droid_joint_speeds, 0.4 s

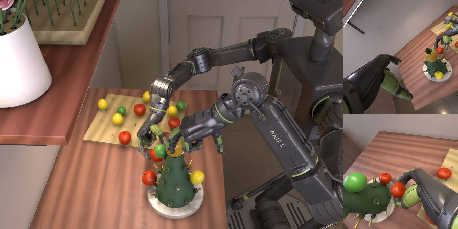R joints 66 24 -64 87 66 -64 78, 549 30 91, -25 66 -71, 93 -3 -36, 41, tips 15 16 124, 24 73 126, 7 71 125, -10 42 56, -22 41 51. L joints 102 57 -57 100 87 -99 26, 471 281 362, 0 0 -100, -96 26 0, 96, tips 15 11 123, 24 -105 124, 6 -105 125, -10 -40 66, -21 -39 60. Torso joints 406. Base. Camera 623 878 1015, -11 -74 -66, -99 17 -2

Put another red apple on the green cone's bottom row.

[-0.03, -0.05, -0.03, -0.02, -0.04, 0.01, 0.01, 0.73, 0.000, 0.000, 0.000, 0.000, 0.000, 0.000, 0.000, 0.000, 0.000, 0.000, 0.000, 0.000, 0.000, 0.000, 0.000, 0.00, 0.00, 0.00, 0.00, 0.00, 0.00, 0.00, 0.00, 0.000, 0.000, 0.000, 0.000, 0.000, 0.000, 0.000, 0.000, 0.000, 0.000, 0.000, 0.000, 0.000, 0.000, 0.000, 0.000, 0.000, 0.000, 0.000]
